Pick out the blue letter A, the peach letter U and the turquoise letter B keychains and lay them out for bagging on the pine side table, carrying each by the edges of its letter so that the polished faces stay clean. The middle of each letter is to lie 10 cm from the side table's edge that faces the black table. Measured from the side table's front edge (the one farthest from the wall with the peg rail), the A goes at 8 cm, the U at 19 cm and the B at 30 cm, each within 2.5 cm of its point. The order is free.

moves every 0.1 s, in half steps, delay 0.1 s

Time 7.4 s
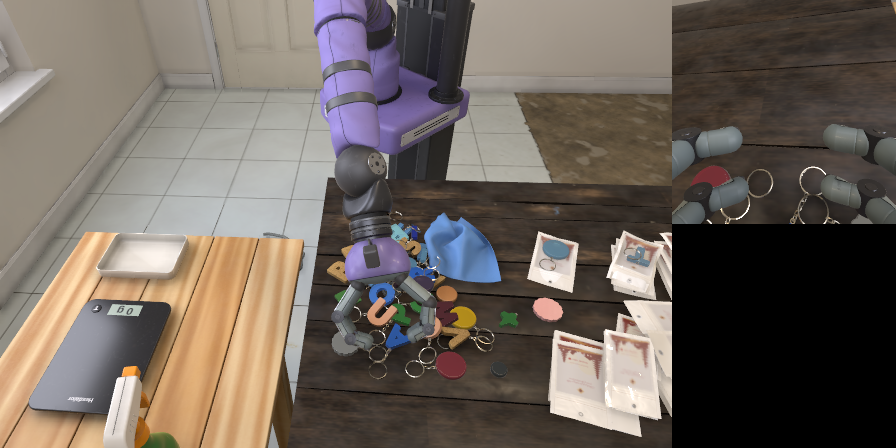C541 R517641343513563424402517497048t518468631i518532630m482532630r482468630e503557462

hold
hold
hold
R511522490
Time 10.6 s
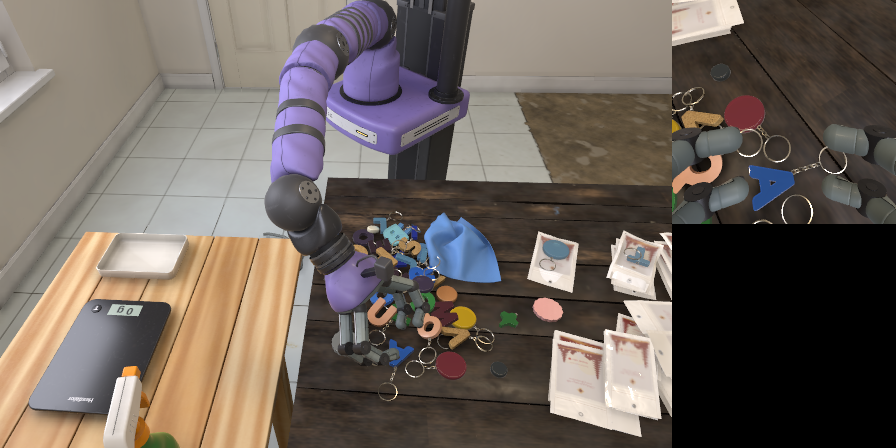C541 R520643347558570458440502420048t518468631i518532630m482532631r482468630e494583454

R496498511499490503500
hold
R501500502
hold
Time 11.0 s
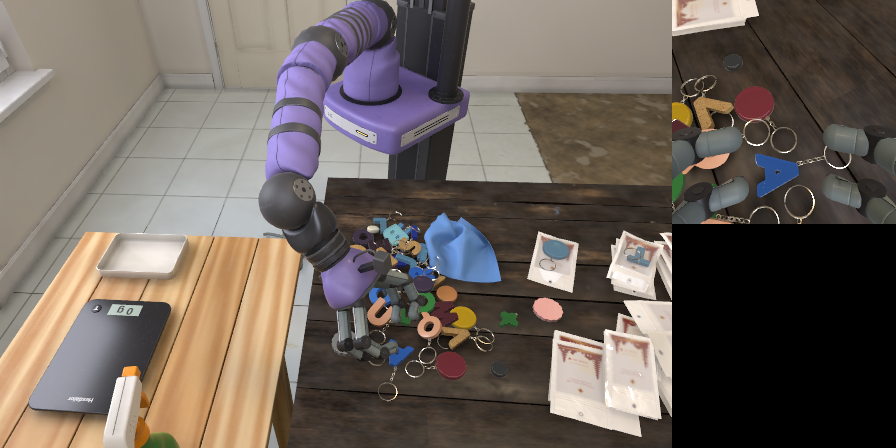C541 R520643349559571461445500417048t518468631i518532630m482532631r482468630e493584455

hold
R512522496t500503500i500498500m500497499r500502500
R521546492t500502501
R519554493500498500500t500503500i500494499m500494499r500505499
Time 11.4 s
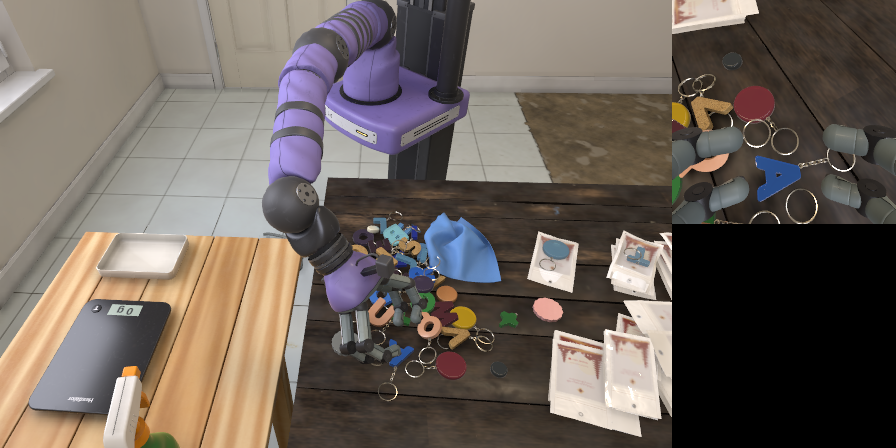C541 R521646349559571461445500417046t518469631i518531630m482531631r482469630e493585454

R510544497498496501500i500500501m500500501r500500501
R504528500498494501500t500504498i500497499m500497499r500503499
R504514500500494500500t500501500i500500501m500500501r500500501
R502506499500496500500
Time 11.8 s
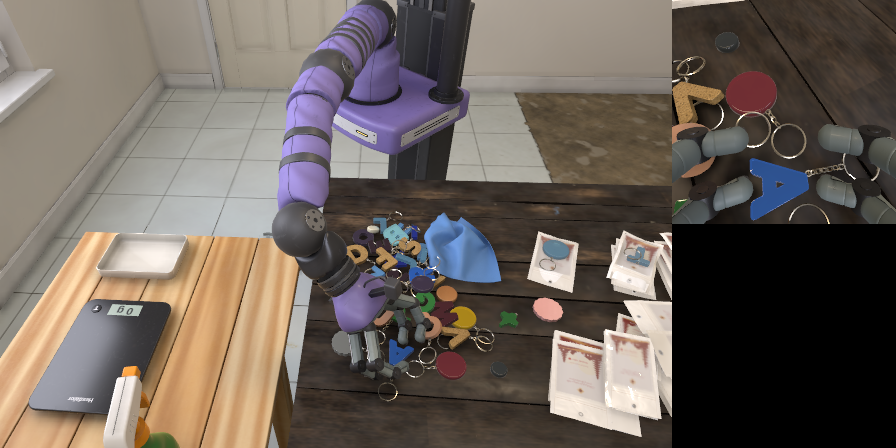C541 R524655348560571463448500415040t518472630i518528630m482528630r482472630e496593452

R500504500500496500500
Rm500501500
Rm500501500
hold
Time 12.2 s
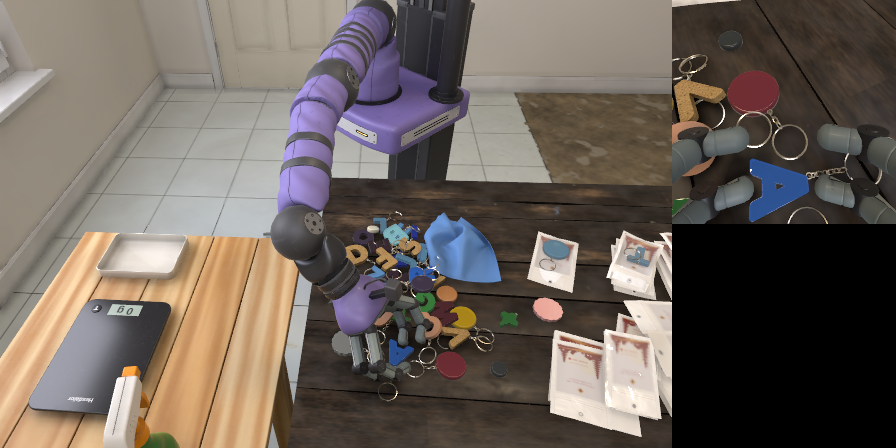C541 R524655348561571464450500414040t518472631i518528631m482528630r482472630e498597451

Rt500506499i500494499m500494500r500505500
Rt500511499i500489499m500489500r500511500
Rt500501499i500497499m500498499r500503499
Rt500501499i500496498m500496498r500505498
hold
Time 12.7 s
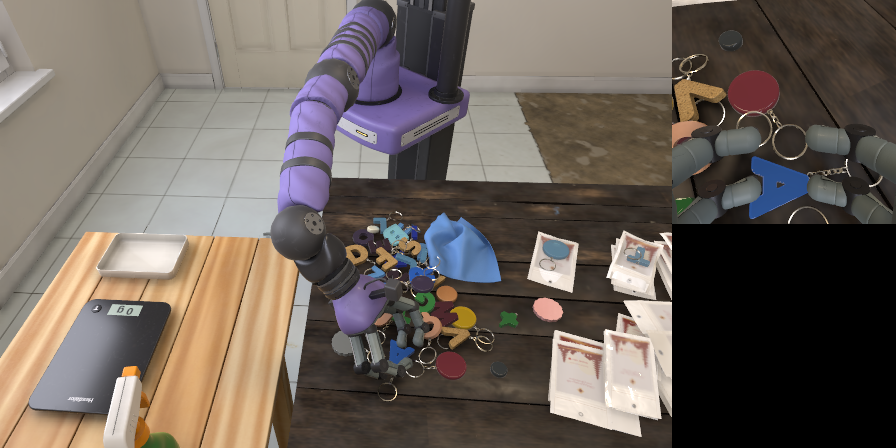C541 R524655348561571464450500414028t518477630i518522630m482523630r482477630e498597451

Rt500502500i500497499m500496499r500504499
Rt500502500i500497500m500496500r500504500
Rt500502500i500498500m500496499r500505499
hold
Rm500496499
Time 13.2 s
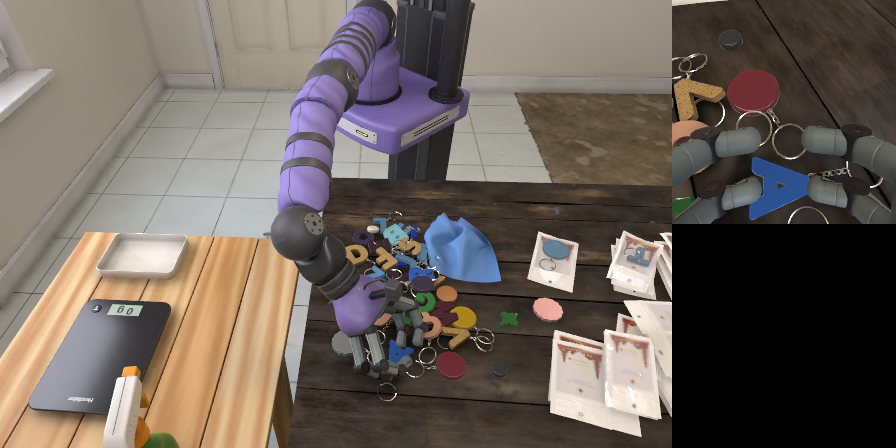C541 R524655348561571464450500414023t518479629i518518629m482522630r482477630e498597451

hold
hold
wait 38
R500498500
R500492500
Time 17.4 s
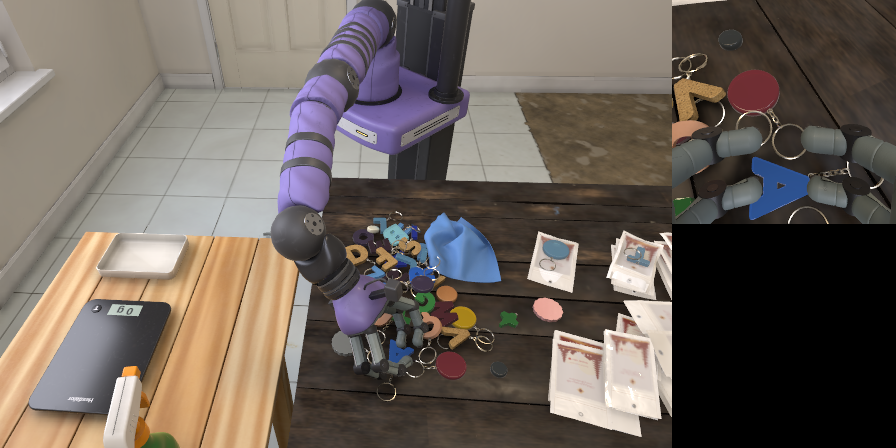C541 R524655348561571464450500414022t518480629i518518629m482522630r482477630e498597451

R500480500r500504499
R500468500
R500456500
R501446502
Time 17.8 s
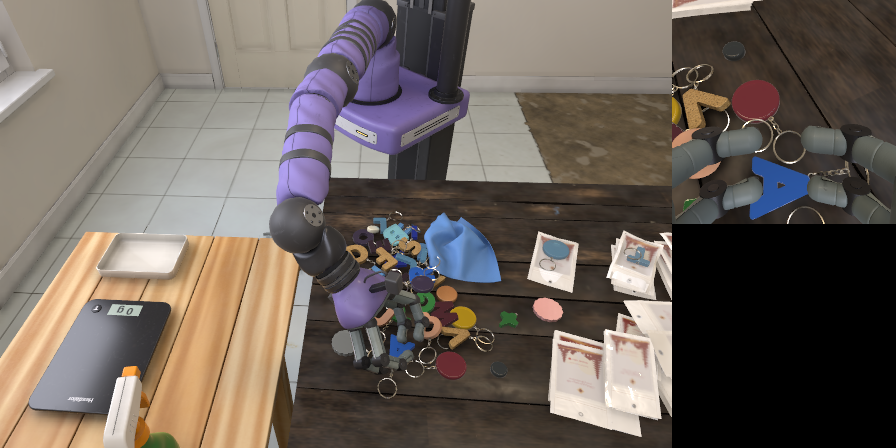C541 R524650348561571464450500414022t518480629i518518629m482522630r482478630e498595452

R499456503
R498478501
hold
hold
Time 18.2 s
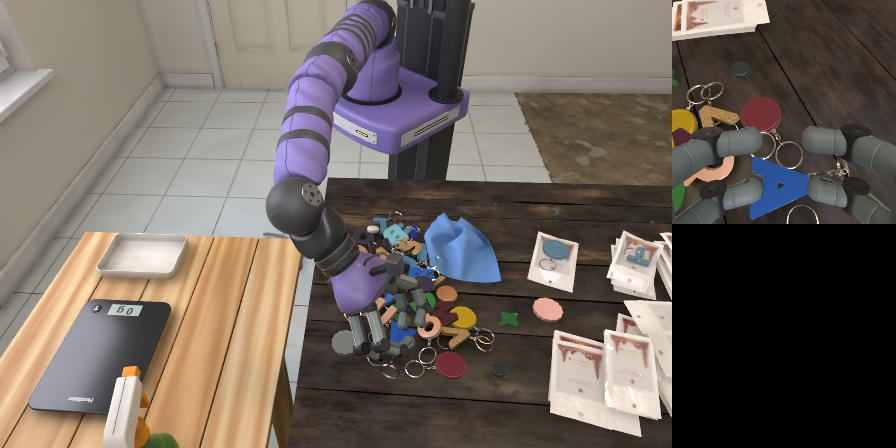C541 R524643348561571464450500414022t518480629i518518629m482522630r482478630e498590452

hold
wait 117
R478498513500502500500
R453496530500506500500
R429492542500508500500
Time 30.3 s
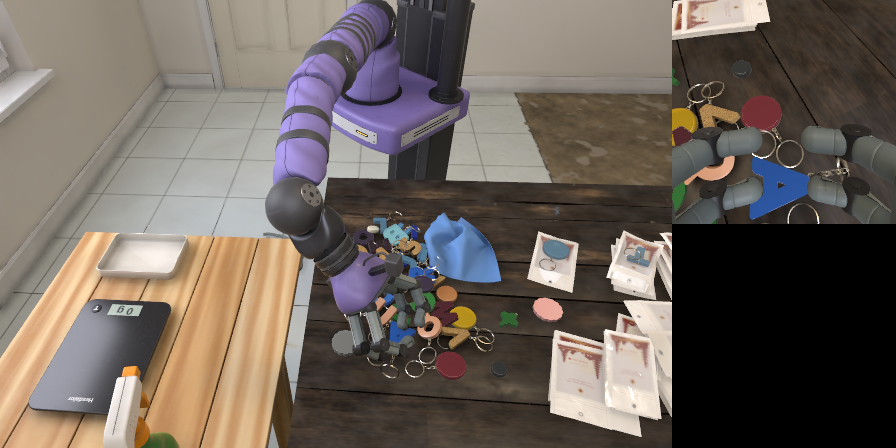C541 R522643349561571464449500414022t518480629i518518629m482522630r482478630e495587453

R421496548500508500500
R414496552500508500500
R412494556500508500500
R412494556502508499500
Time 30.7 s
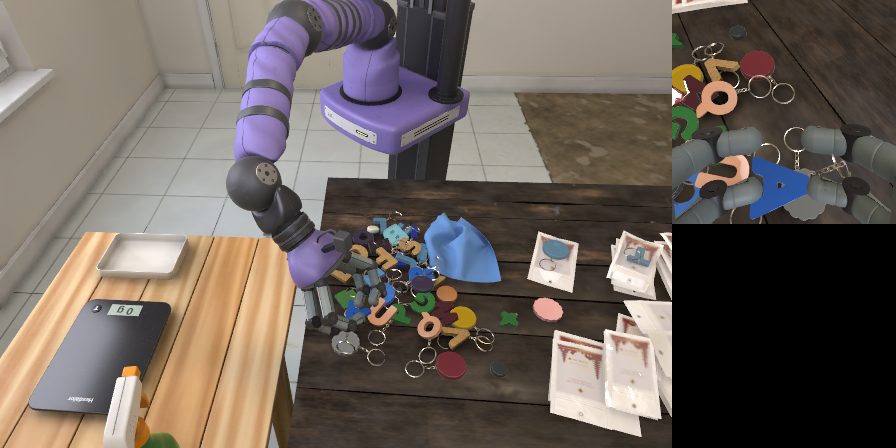C541 R505642359558571460444500417022t518480629i518518629m482522630r482478630e481573463

R411496554502508499500
R411498554500508500500
R413502555500508500500e449484550
R413510555500508500500e450494547
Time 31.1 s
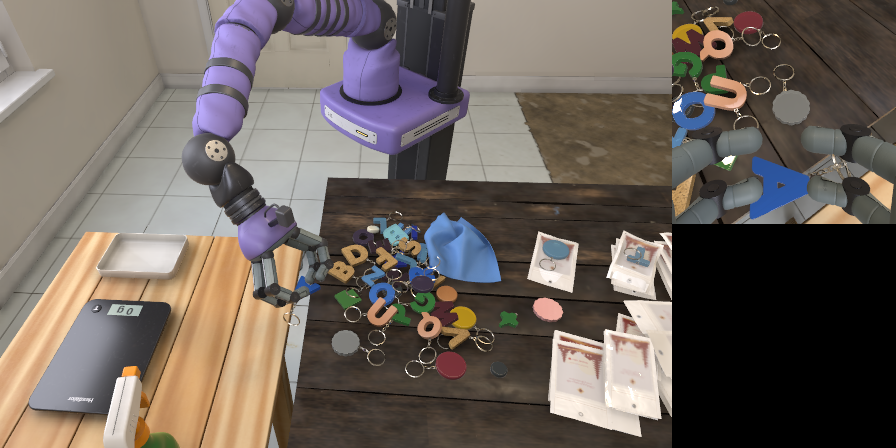C541 R483641373556570456438500422022t518480629i518518629m482522630r482478630e466566477

R414520552500508500500e456502542
R418532550500508500500e458510537
R421544548501508502500e459518534
R423552547503508501500
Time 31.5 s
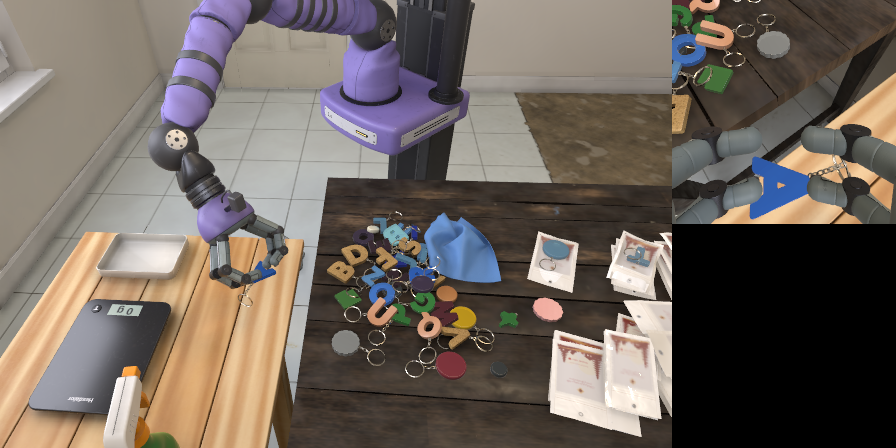C541 R464647384553570452433500426022t518480629i518518629m482522630r482478630e456568485

R426556544502508499500
R426558544500508500500
R431558546500506500500
R454552552500506500500
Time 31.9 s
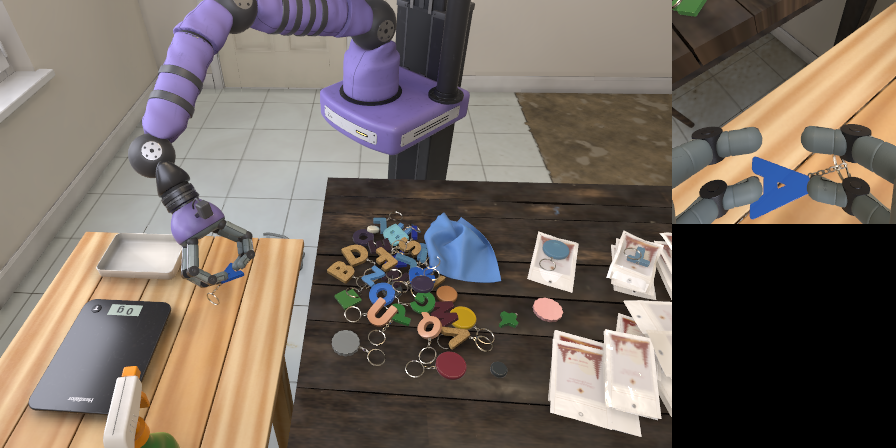C541 R448659394550571449429500430022t518480629i518518629m482522630r482478630e448576491

R479546555
R507530550500502500500
R524518539
R528508529
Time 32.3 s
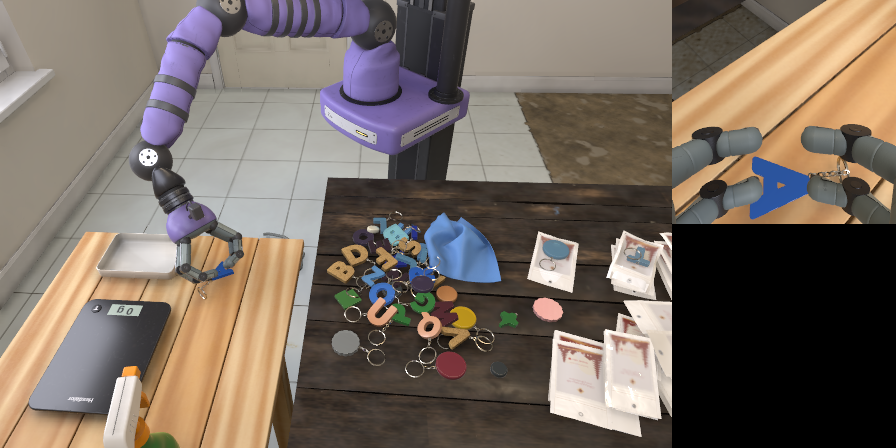C541 R445668405549570448427500432022t518480629i518518629m482522630r482478630e444575499

R523506524
R520506521
R520508521
R520510521
